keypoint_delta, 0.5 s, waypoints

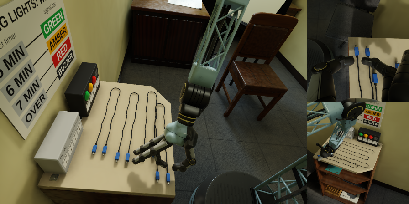R 124 600 264, -20 81 -55, -98 -15 13, 18, tips 0 -22 158, 30 125 157, 0 20 160, -30 125 157. Camera 628, 8 71 70, 99 -11 0

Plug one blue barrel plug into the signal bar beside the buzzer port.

R499522487493499502502500502t500500500i500500500m500501500r500500500
